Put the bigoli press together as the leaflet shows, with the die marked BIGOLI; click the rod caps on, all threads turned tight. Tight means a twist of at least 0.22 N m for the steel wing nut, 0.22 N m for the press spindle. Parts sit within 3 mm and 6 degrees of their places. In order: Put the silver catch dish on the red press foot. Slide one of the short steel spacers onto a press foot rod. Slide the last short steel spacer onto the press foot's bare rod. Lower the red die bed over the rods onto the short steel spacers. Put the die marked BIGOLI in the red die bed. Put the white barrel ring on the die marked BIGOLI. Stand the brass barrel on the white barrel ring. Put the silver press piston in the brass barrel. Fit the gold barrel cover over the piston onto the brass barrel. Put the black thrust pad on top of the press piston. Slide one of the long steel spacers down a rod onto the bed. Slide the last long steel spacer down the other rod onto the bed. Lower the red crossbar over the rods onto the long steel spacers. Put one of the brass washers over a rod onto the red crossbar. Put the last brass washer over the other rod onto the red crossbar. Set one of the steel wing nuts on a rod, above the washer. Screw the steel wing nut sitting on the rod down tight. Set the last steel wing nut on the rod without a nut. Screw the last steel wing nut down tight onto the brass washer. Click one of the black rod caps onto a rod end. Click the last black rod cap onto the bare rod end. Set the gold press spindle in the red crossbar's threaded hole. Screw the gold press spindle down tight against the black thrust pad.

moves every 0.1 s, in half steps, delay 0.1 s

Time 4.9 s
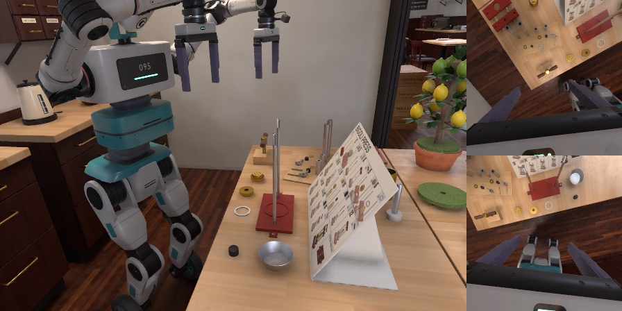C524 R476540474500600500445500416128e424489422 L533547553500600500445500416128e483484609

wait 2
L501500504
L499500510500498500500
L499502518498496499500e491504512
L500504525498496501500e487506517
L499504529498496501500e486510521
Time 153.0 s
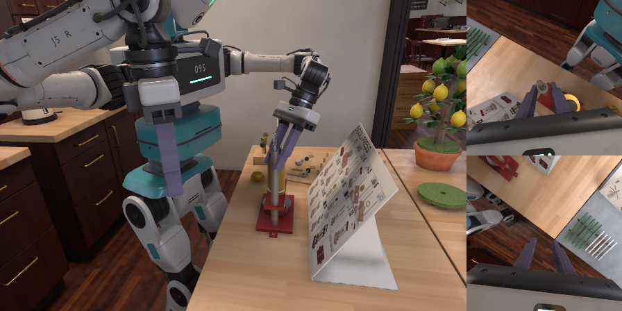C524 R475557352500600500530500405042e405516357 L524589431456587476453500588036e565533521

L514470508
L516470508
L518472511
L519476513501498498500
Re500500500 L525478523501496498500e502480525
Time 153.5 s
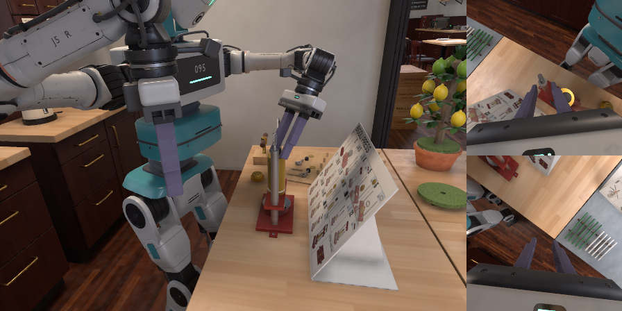C524 R475557352500600500530500405042e405516357 L529581434456587476452500588036e565531524

L534478536503492497518
L552474555504488493500
L565474573506484491500
L575476584506480491500
L578484587508480492500e490484586
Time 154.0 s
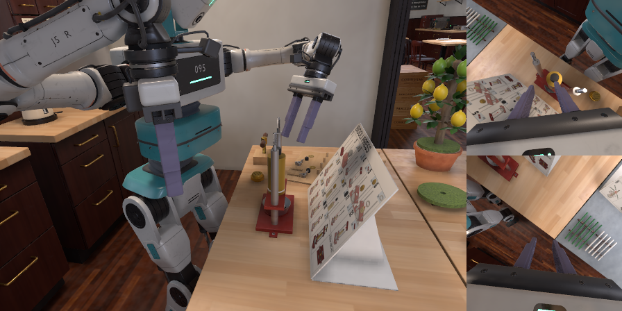C524 R475557352500600500530500405042e405516357 L542575448464590474443501582054e566526537

L580496589508480492500e485490579
L580512589509480490500e482498576
L576532586510480492500e480506567
L575546584510482492500
L574554582508482492500
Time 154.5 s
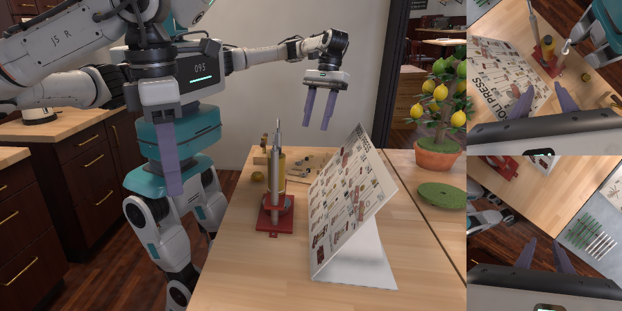C524 R475557352500600500530500405042e405516357 L564578472476594475428500569054e561524559

L572556579508482492500
L570558581510482492500
L570558581510482492500
L570556581510480494500e483506535
L570556581510480494500
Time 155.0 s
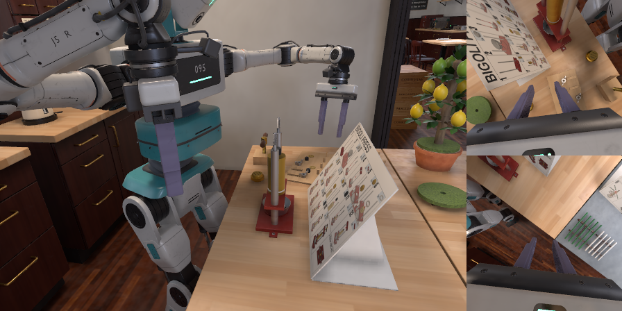C524 R475557352500600500530500405042e405516357 L583593494486597480417500556054e555529572

L572556581510482492500
L570558581510482492500
L570556581510482494500
L570556581510482494500
L569556582512482495500
